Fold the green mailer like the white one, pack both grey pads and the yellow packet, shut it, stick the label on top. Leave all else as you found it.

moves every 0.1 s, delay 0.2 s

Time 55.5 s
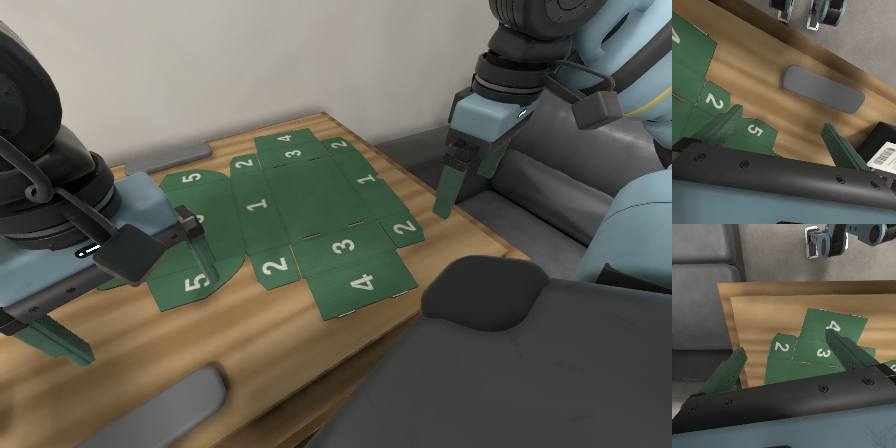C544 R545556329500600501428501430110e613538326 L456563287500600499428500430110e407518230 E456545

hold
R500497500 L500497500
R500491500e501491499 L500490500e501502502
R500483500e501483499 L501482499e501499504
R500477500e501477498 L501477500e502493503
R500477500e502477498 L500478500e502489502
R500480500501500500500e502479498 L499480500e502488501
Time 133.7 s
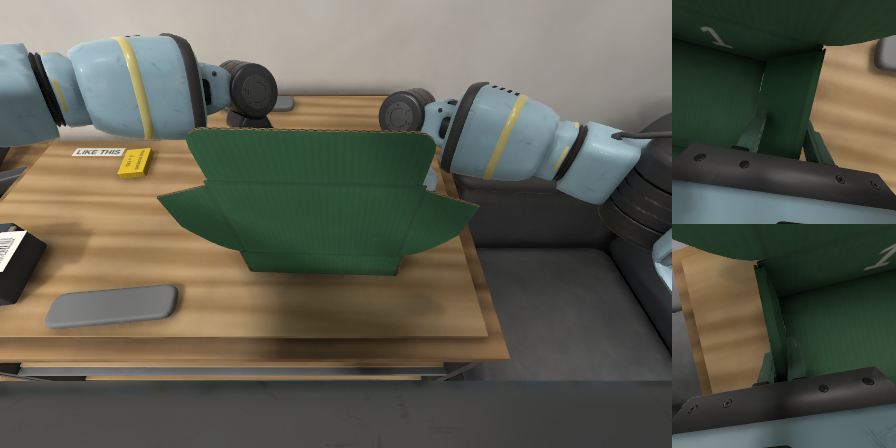C554 R529610327499591459400501504010e588552301 L469606331501594466400502503047e414531302 E500555

L496515505
L497510503502500499490
L494505501500499499481
L491502501500499500490
L492502501500499501490
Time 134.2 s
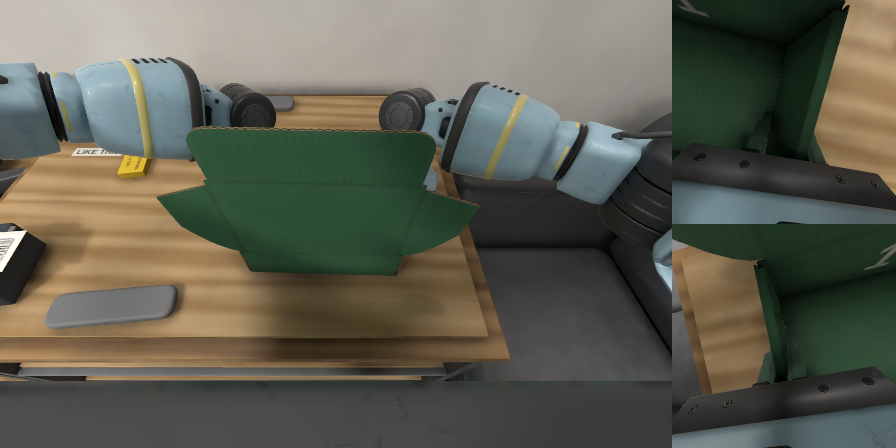C554 R529610327499591459400501504010e588552301 L468614333500597475400501503031e413532302 E500555

L494502501500500502490
R499508498497500500500 L495502501500500502490
L496502501499499501490
L497502501499499501490
L498503501500500502491
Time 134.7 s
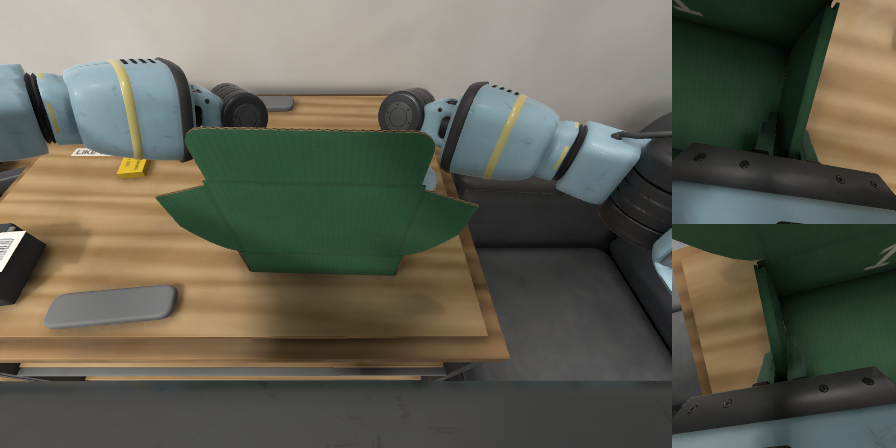C554 R528610327499591459400500504010e587552301 L466614333502597475400503503020e410532301 E500555

L498503501500500502492
L499502501500500501493
L500502501500499500494
L501502501500499500495
L502502501500500500495
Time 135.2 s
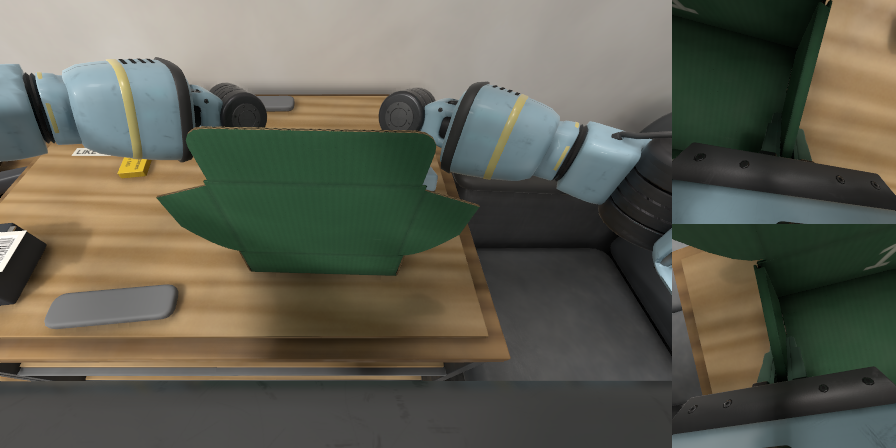C554 R529610327499591459400501504010e588552301 L465614333500597475400501503009e410532301 E500555

L502502501499500499495
hold
hold
L500501499492499500507
L499499496484499500500
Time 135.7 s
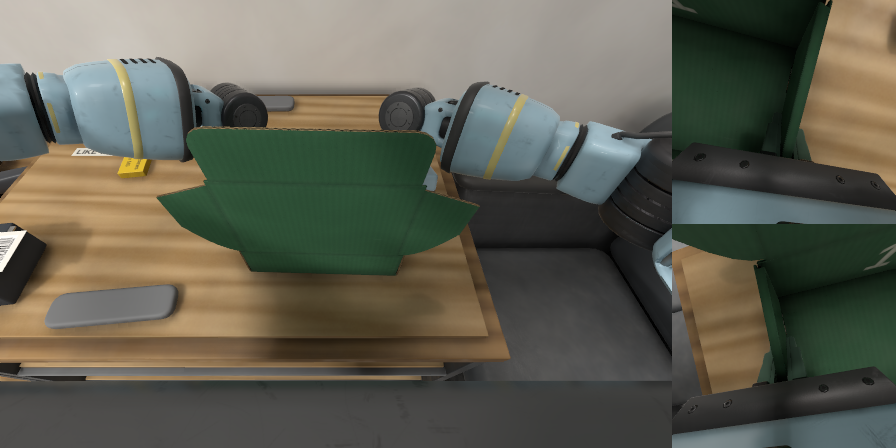C554 R529610327499591459400501504010e588552301 L465614333500597475400501503009e411532301 E500555

L500498494480499500500
L500499494482499500500
L500503495486499500500
L500507496e511508503
L500509497
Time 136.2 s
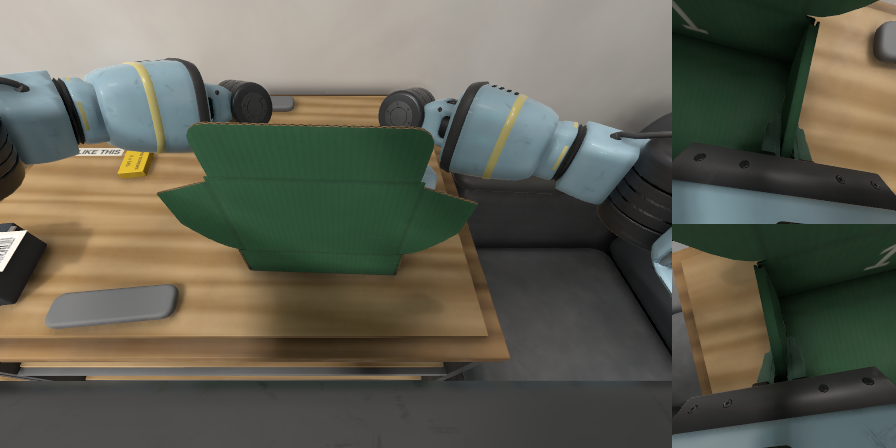C554 R528610327499591459400500504010e587552301 L465612332499590457400501504010e415536303 E500555

hold
hold
R500505498497499500525 L500504497492498500524
R500502498 L500500497
R500498498 L500496497492499500500
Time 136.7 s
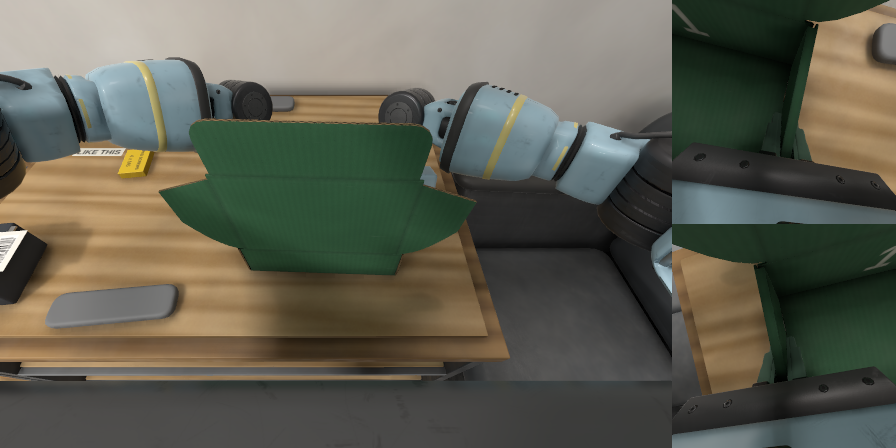C554 R528610327499591459400500504010e587552301 L464612332499590457400501504009e416535303 E500555

R500490500 L500490499
R500470508 L500470509
R503452515500501500540 L498451516498497500500
R516449510503504501540e517472498 L486451507503485502500e482469491
R531457499506507502528 L471463491507472505540
